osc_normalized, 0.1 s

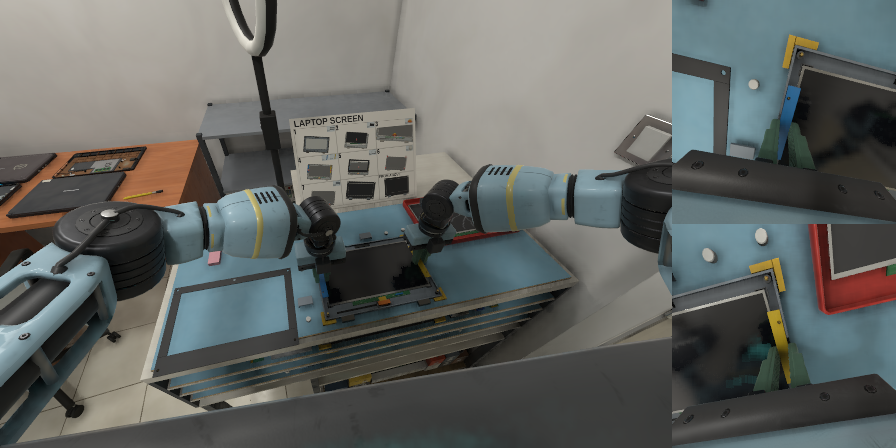R 492 -300 29, 0 0 -100, 7 -100 0, 14. L 472 -26 29, 0 1 -100, 8 -100 -1, 14. Base. Head -8 45. Camera 102 -11 588, 70 -10 -71, -14 -99 0

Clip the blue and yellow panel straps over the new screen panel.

[0.002, 0.002, 0.000, 0.000, -0.003, -0.001, 0.48, 0.000, 0.000, 0.000, 0.000, 0.000, 0.000, 0.48, 0.000, 0.000, 0.000, 0.000, 0.000]
